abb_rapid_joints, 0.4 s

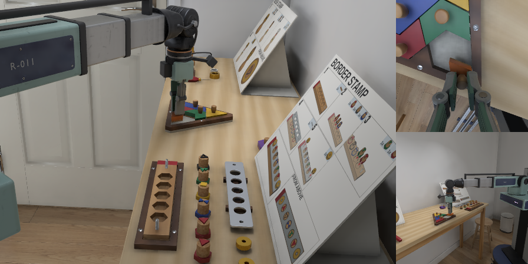R joints -8 89 108 108 0 -89 30, 721 89 57, 0 0 -100, -38 -92 0, 14. Torso joints 644. Base. Camera -107 -670 502, 70 58 -42, 65 -75 5
MoveAbsJ [-7.6,89.2,107.9,107.9,0.0,-89.0,30.2], vmax, fine, tool0;
g_MoveTo 13.5;
Set_torso [644.1];
Set_base [0.0,0.0,0.0];

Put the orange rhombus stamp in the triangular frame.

MoveAbsJ [-7.6,88.2,107.9,107.9,0.0,-88.0,30.2], vmax, fine, tool0;
g_MoveTo 0.4;
Set_base [0.0,0.1,0.0];
